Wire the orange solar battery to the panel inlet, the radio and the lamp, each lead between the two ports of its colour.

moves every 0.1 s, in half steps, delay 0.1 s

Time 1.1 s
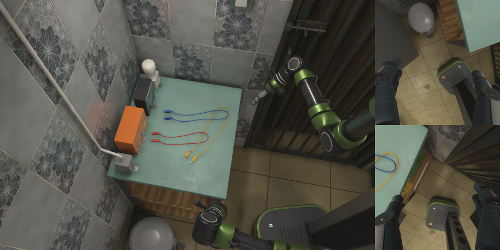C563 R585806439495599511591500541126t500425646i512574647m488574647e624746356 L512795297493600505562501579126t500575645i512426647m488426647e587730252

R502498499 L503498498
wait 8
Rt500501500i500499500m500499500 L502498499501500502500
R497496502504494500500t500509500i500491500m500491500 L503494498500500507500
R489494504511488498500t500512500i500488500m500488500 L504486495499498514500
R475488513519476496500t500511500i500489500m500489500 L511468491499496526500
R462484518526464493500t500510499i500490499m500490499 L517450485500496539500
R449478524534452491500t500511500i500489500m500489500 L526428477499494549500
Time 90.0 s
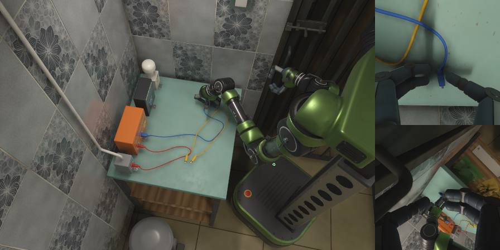C563 R588803459439572534530560426024t500479630i512520630m488520630e712778411 L516843454500599512403498524025t500522630i512480631m488480631e568795365

L523462503503460538500
L525468505502456542500
L525472505501456540500
L521476505502464534500
L515482504501474526500
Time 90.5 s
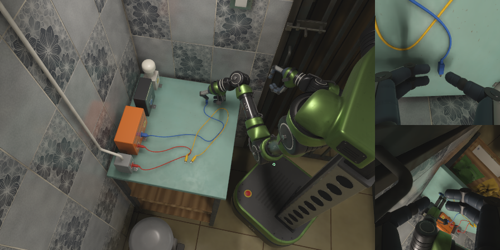C563 R589803459439572534530560426024t500479630i512520630m488520630e712778411 L520835455473596509404473498024t500521630i512480631m488480631e573794367

L508488503502484516500
hold
L502498498500496502500
hold
hold
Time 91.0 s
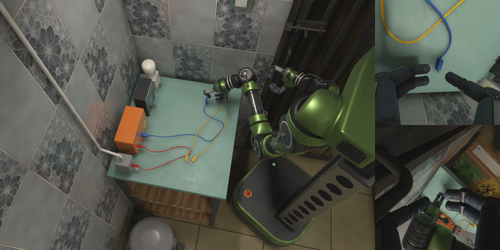C563 R588803459439572534530560426024t500479630i512520630m488520630e712778411 L521833456461592506409462485024t500521630i512480631m488480631e574794370

hold
L498502498500502500500t500495500i500505500m500505500
L494506499500504500500
L488514500500510500500t500495500i500505500m500505500
L482518500500514500500t500495500i500505500m500505500
L478522499500516500500t500498499i500502499m500502499
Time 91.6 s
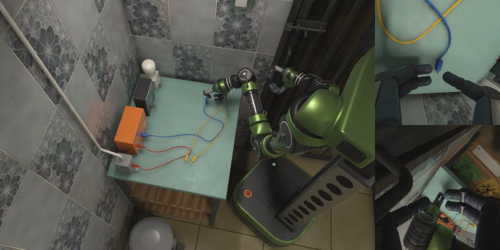C563 R589803459439572534530560426024t500479630i512520630m488520630e712778411 L520834456461592507408462487016t500517630i512484631m488484631e574794369

L476522499500516500500t500494497i500505498m500505498
L480520499500512500500t500498499i500502499m500502499
L486514500500510500500t500494497i500504498m500504498
Lt500502501i500499501m500499501
L496502499t500502502i500499501m500499501
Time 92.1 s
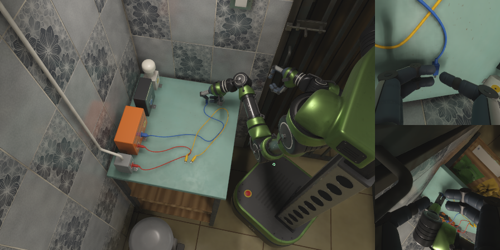C563 R588803459439572534530560426024t500479630i512520630m488520630e712778411 L516838456462592510408462496005t500511628i512489629m488488629e573794367

hold
Lm500500501
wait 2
Lt500494503
hold
Lt500495503
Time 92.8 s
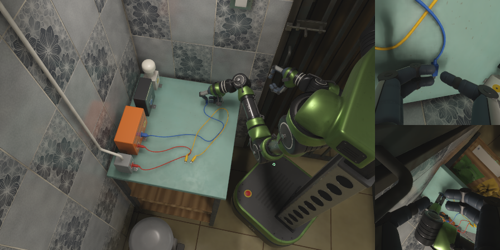C563 R588803459439572534530560426024t500479630i512520630m488520630e712778411 L516839456462592511408462498007t500512630i512488630m488488631e573795367

Lt500500505
Lt500502505
Lt500504505
Lt500505505
Lt500506505
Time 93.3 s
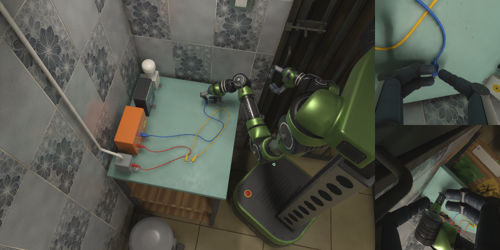C563 R588803459439572534530560426024t500479630i512520630m488520630e712778411 L516839456462592511408462498005t500510637i512488630m488488631e573795367

Lt500506505
Lt500506505
Lt500505504
Lt500503502
hold
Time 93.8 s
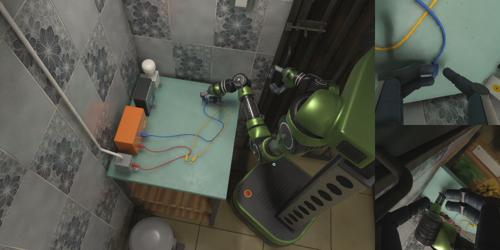C563 R588803459439572534530560426024t500479630i512520630m488520630e712778411 L516839456462592511408462498014t500519645i512488630m488488631e573795367

hold
L500502498
L500508498
L500516498
L502520498
L502524498
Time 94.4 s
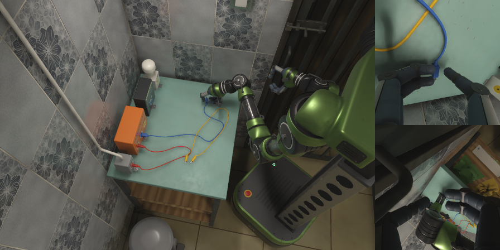C563 R588803459439572534530560426024t500479630i512520630m488520630e712778411 L515840456462592511408462498015t500520646i512488630m488488631e573795367

L502522498
L500518498
L500512498
hold
hold
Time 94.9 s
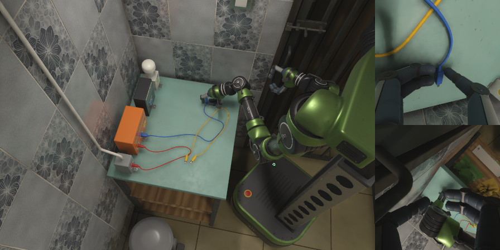C563 R589803459439572534530560426024t500479630i512520630m488520630e712778411 L516844456462592511408462498015t500520646i512488630m488488631e573794367

hold
Lt500490500
hold
Lt500490499
Lt500488498
Lt500487497
